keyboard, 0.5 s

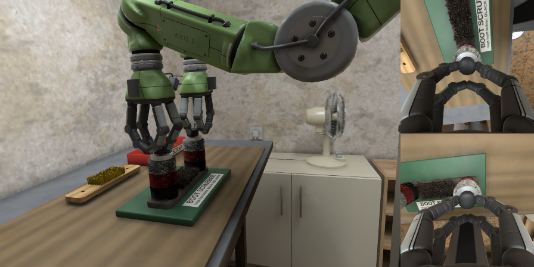R -11 120 702, 0 100 0, 40 0 91, 22, tips 18 -18 146, 18 19 146, -18 6 142, -18 -5 142. L -97 120 525, 0 100 0, 85 0 -53, 21, tips 19 18 146, 18 -19 146, -18 -5 141, -18 5 141. Base. Camera 267, -1 18 98, 100 6 0

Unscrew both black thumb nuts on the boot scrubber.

R> d1 r1 w12 q37 x15 thumb 0 -2 2 index 0 2 2 middle 0 2 2 ring 0 -2 1 L> d12 s2 q37 x15
